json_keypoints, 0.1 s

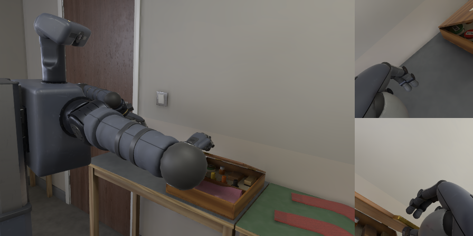R 494 -292 227, 78 5 -63, 63 5 78, 20, tips 15 29 125, 23 64 125, 6 65 126, -10 40 66, -21 39 59. L 453 81 193, 9 -7 -99, -100 -1 -9, 59, tips 15 -9 125, 24 -84 125, 7 -84 125, -10 -40 66, -21 -39 60. Base. Camera -266 -884 564, 69 69 -22, 71 -70 6
{"right": {"points": [400.8, -298.2, 301.9, 481.5, -293.0, 211.0, 506.6, -291.1, 242.2], "thumb": [14.7, 29.2, 124.7], "index": [23.5, 63.9, 125.2], "middle": [6.5, 64.6, 125.7], "ring": [-9.8, 40.1, 66.1], "little": [-20.9, 39.3, 59.4]}, "left": {"points": [442.1, 89.5, 312.4, 413.0, 80.6, 189.7, 492.1, 81.1, 196.6], "thumb": [14.8, -9.3, 124.7], "index": [24.0, -83.6, 125.4], "middle": [6.7, -83.7, 125.4], "ring": [-9.7, -40.1, 65.8], "little": [-21.3, -39.1, 59.5]}, "base": [0.0, 0.0, 0.000]}

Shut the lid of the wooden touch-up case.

{"right": {"points": [397.1, -298.8, 296.1, 478.4, -293.7, 206.0, 501.8, -291.9, 234.9], "thumb": [14.9, 31.7, 124.3], "index": [24.2, 63.5, 125.2], "middle": [6.5, 64.5, 125.7], "ring": [-9.9, 40.4, 65.4], "little": [-20.6, 39.3, 59.4]}, "left": {"points": [442.1, 89.7, 312.3, 412.9, 80.8, 189.7, 492.1, 81.3, 196.5], "thumb": [14.8, -9.0, 124.7], "index": [24.0, -83.8, 125.4], "middle": [6.7, -83.9, 125.5], "ring": [-9.7, -40.1, 65.9], "little": [-21.1, -38.6, 59.3]}}
